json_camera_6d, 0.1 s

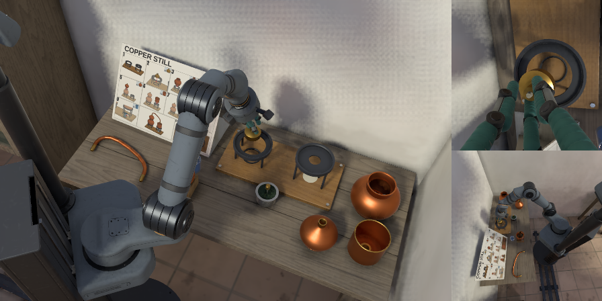R 95 -82 1585, 27 35 90, 24 88 -41, 23. Base. Camera 2121, 1 -59 -80
{"arm": {"position": [0.095, -0.082, 1.585], "rotation": [0.935, -0.322, -0.152, 0.237, 0.881, -0.409], "gripper": 0.023}, "base": [0.000, 0.000, 0.000]}

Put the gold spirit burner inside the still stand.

{"arm": {"position": [0.096, -0.081, 1.585], "rotation": [0.935, -0.322, -0.152, 0.237, 0.881, -0.409], "gripper": 0.017}, "base": [0.000, 0.000, 0.000]}
